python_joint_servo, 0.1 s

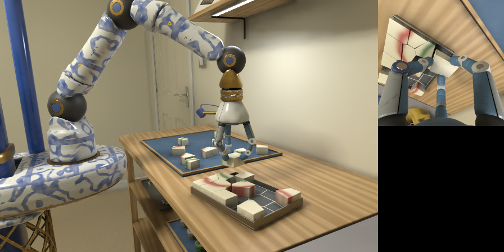R joints 36 34 -3 89 2 56 -52, 459 -317 85, 0 0 -100, 98 21 0, 37, tips 0 -25 146, 24 14 146, -24 14 147. Torso joints 528. Base. Camera 64 -911 310, 40 89 -19, 91 -42 -4
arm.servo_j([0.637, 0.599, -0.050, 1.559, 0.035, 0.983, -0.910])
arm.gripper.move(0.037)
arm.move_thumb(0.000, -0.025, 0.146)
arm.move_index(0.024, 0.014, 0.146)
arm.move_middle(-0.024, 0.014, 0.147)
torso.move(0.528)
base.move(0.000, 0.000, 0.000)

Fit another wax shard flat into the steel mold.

arm.servo_j([0.641, 0.596, -0.047, 1.582, 0.040, 0.947, -0.916])
arm.gripper.move(0.023)
arm.move_thumb(0.000, -0.021, 0.145)
arm.move_index(0.015, 0.011, 0.144)
arm.move_middle(-0.015, 0.011, 0.144)
